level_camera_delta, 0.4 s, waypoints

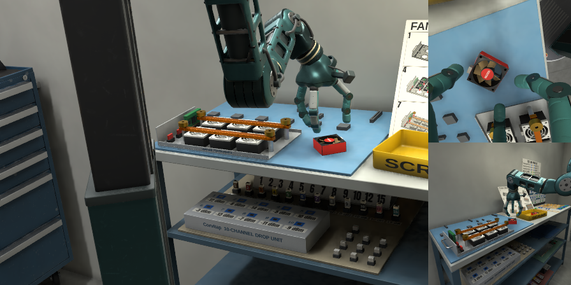R 196 479 1362, 1 100 0, -98 1 -18, 71, tips 0 -65 152, 29 17 152, -28 16 153. Base. Camera 1444, -4 35 94, 99 11 0

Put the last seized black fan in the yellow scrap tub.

R495520503500497500501t500500500i500500501m500500500
